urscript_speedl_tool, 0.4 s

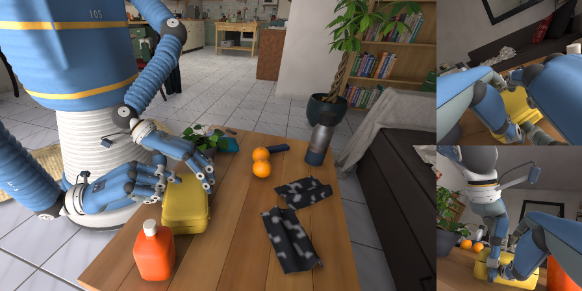R -151 463 483, 83 49 27, 54 -83 -12, 49, tips 24 22 198, 26 123 200, 11 70 120, -18 65 106. L -98 496 513, 26 94 -24, -95 29 12, 133, tips 28 3 199, 36 -158 199, 7 -152 199, -22 -147 193. Camera 971, 1 53 85, 100 -2 0

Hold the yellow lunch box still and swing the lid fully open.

speedl(in_tool([0.003, 0.011, -0.008, 0.00, 0.00, 0.00]), a=5) # right
rq_move(209) # right
set_thumb([0.005, 0.008, -0.002]) # right
set_index([0.000, 0.000, 0.000]) # right
set_middle([0.000, 0.000, 0.000]) # right
set_ring([0.000, 0.000, 0.000]) # right
speedl(in_tool([0.001, 0.003, 0.001, 0.03, 0.00, 0.00]), a=5) # left
rq_move(56) # left
set_thumb([0.000, 0.000, 0.000]) # left
set_index([0.000, 0.000, 0.000]) # left
set_middle([0.000, 0.000, 0.000]) # left
set_ring([0.000, 0.006, 0.000]) # left
